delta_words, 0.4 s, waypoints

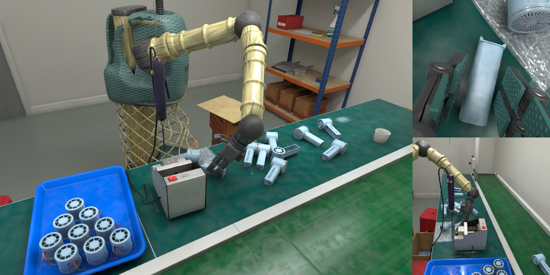R 55 635 830, -46 86 21, 40 0 92, 42. Camera 672, 1 52 85, 100 -2 0

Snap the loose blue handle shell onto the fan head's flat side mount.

R left 2 down 5 away 1 tipaway 0
